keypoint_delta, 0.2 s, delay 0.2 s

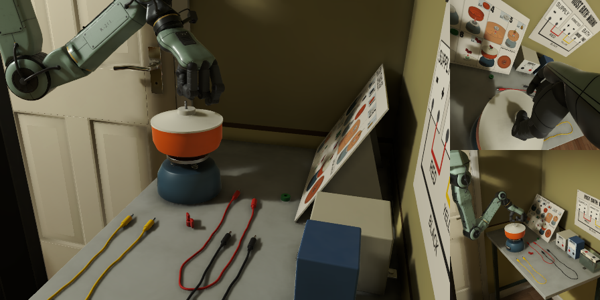R -60 264 902, 1 100 0, 66 -1 -75, 27, tips 22 24 129, 22 88 130, 8 52 89, -14 49 80. Base. Camera 485, 0 38 92, 100 1 0

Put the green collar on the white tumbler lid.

R579518486513501497485500494t500504500i501495500m500500499r500500500 B500500500
